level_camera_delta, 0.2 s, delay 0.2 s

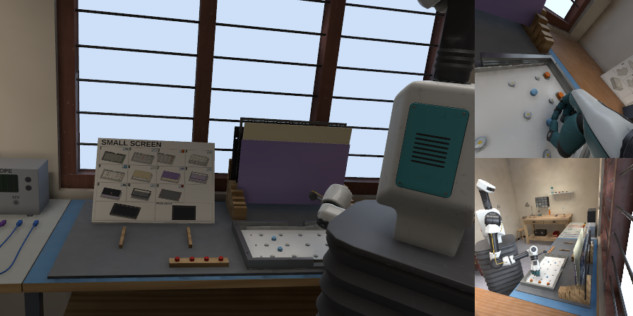R 396 589 1225, -1 100 1, 77 0 64, 0, tips 17 38 105, 20 51 106, 6 43 71, -10 41 63, -21 40 57. Base. Camera 1433, 2 25 97, 100 -8 0

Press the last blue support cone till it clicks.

R500487500499500499508t500491500i498513501m500500501r500500502l500500501 B500500500
